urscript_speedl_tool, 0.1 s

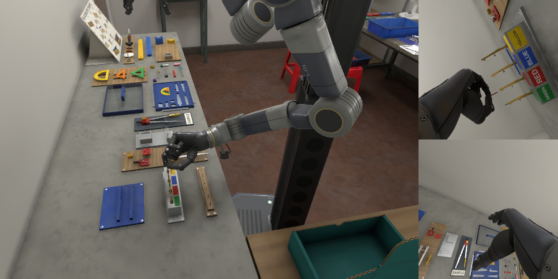R -181 231 906, 0 100 0, -100 0 7, 96, tips 15 -12 123, 21 106 124, 4 106 125, -13 107 122, -28 104 102. L -111 560 580, -47 17 -87, 88 0 -47, 0, tips 18 -39 106, 20 -51 108, 7 -45 65, -10 -42 58, -22 -41 53. Base. Camera 700, 0 62 78, 100 0 0

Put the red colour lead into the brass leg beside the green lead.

speedl(in_tool([0.000, 0.000, 0.000, 0.00, 0.00, 0.00]), a=5) # right
rq_move(0) # right
set_thumb([0.000, 0.000, 0.000]) # right
set_index([0.000, 0.000, 0.000]) # right
set_middle([0.000, 0.000, 0.000]) # right
set_ring([0.000, 0.000, 0.000]) # right
set_little([0.000, 0.000, 0.000]) # right
speedl(in_tool([0.003, -0.018, 0.022, 0.00, 0.00, 0.00]), a=5) # left
rq_move(255) # left
set_thumb([0.000, 0.000, 0.000]) # left
set_index([0.000, 0.000, 0.000]) # left
set_middle([0.000, 0.000, 0.000]) # left
set_ring([0.000, 0.000, 0.000]) # left
set_little([0.000, 0.000, 0.000]) # left
set_base([0.000, 0.000, 0.00])
